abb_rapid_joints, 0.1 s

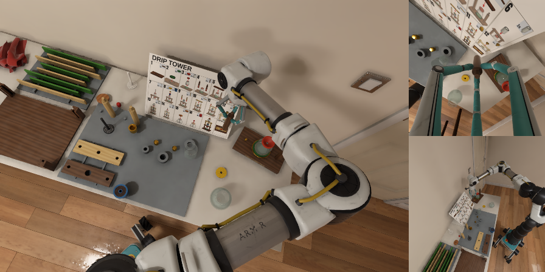R joints 71 115 -89 101 95 -73 125, 195 -754 224, 0 1 -100, -77 -64 0, 20, tips 0 -16 198, 15 8 199, -15 9 199. Torso joints 448. Base. Camera 36 -342 1001, 20 -33 -92, -69 -71 10
MoveAbsJ [71.0,115.5,-88.7,100.8,95.3,-72.7,124.6], vmax, fine, tool0;
g_MoveTo 20.4;
Set_thumb [0.0,-16.0,198.1];
Set_index [14.9,8.2,198.5];
Set_middle [-14.6,8.5,198.7];
Set_torso [448.1];
Set_base [0.0,0.0,0.0];

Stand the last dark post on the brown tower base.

MoveAbsJ [71.0,117.2,-95.0,94.3,97.2,-67.4,126.4], vmax, fine, tool0;
g_MoveTo 5.6;
Set_thumb [0.0,-5.7,194.9];
Set_index [-1.0,0.8,192.5];
Set_middle [1.0,1.2,192.8];
Set_torso [449.0];
Set_base [0.0,0.1,0.0];
